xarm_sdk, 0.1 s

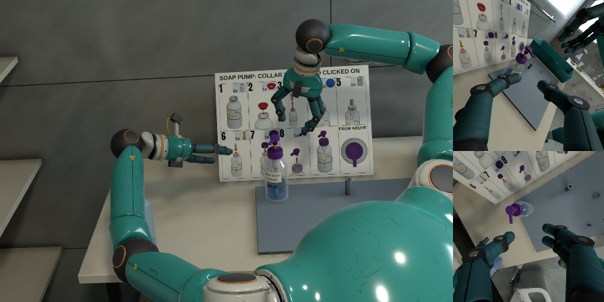R 511 -244 1064, 30 -2 -95, -84 -49 -26, 45, tips 0 -31 146, 12 30 147, -12 30 147. L 601 -90 1001, -21 -91 -35, -87 2 49, 48, tips 0 23 145, 12 -19 146, -12 -64 147. Base. Camera -578 674 1768, 73 -48 -48, -58 -81 -7
right.set_servo_cartesian([511.5, -243.5, 1064.4, -165.0, -9.2, -62.3])
right.set_gripper_position(301)
right.move_thumb(0.0, -31.4, 145.5)
right.move_index(11.5, 30.5, 146.9)
right.move_middle(-11.5, 30.3, 146.7)
left.set_servo_cartesian([601.2, -89.7, 1001.0, 125.0, -53.0, -42.4])
left.set_gripper_position(323)
left.move_thumb(0.0, 23.2, 145.2)
left.move_index(11.5, -19.4, 146.1)
left.move_middle(-11.5, -64.3, 146.5)
base.move(0.0, 0.0, 0.0)

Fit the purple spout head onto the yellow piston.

right.set_servo_cartesian([476.9, -243.0, 1070.2, -161.0, -10.8, -62.8])
right.move_thumb(0.0, -31.3, 145.6)
right.move_index(11.5, 31.2, 146.8)
left.set_servo_cartesian([601.5, -89.5, 1000.6, 125.0, -52.9, -42.2])
left.move_thumb(0.0, 23.5, 145.3)
left.move_index(11.5, -19.4, 145.7)
left.move_middle(-11.5, -63.7, 146.2)
base.move(0.1, 0.2, 0.0)
